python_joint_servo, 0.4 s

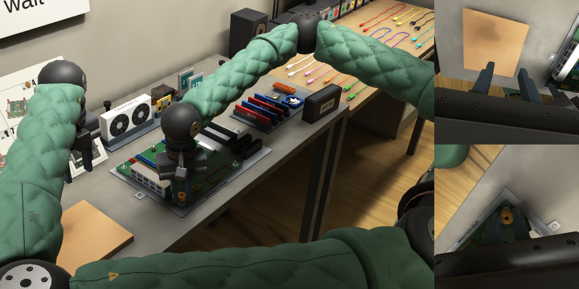R joints 94 16 -97 108 -89 83 -52, 639 139 39, 0 0 -100, 60 80 0, 21. L joints 106 57 -100 105 -81 91 -136, 758 336 174, 0 0 -100, -6 -100 0, 42. Torso joints 617. Camera 50 830 823, 48 -67 -57, -80 -60 3
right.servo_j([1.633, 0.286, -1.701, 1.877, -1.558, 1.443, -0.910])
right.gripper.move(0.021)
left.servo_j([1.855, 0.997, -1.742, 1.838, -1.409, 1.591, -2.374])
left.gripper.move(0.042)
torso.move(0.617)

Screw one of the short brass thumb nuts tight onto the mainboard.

right.servo_j([1.628, 0.285, -1.703, 1.874, -1.562, 1.442, -0.036])
right.gripper.move(0.000)
left.servo_j([1.852, 0.998, -1.743, 1.839, -1.411, 1.588, -2.374])
torso.move(0.620)
